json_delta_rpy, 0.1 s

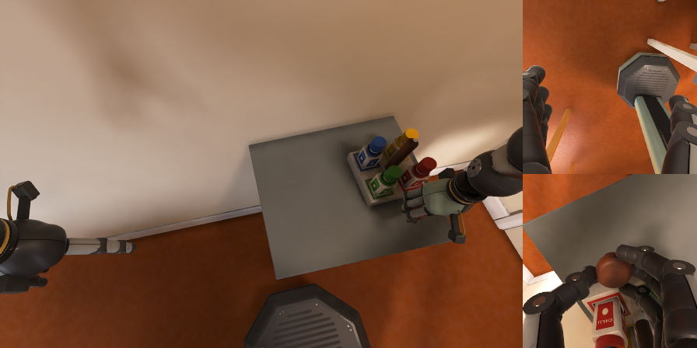R 382 -324 84, 1 0 -100, 31 95 1, 32, tips 0 -22 144, 23 16 145, 0 29 147, -23 16 145. L 411 379 278, 0 0 -100, 0 -100 0, 126, tips 0 76 145, 23 -74 147, 0 -74 147, -23 -74 147. Base. Camera 295 65 707, 41 -4 -91, -22 -97 -6

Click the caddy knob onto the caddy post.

{"right": {"position": {"x": 9.6, "y": 0.3, "z": 22.6}, "rotation": {"roll": 0.1, "pitch": -0.1, "yaw": 0.3}, "grip": 0.14}}
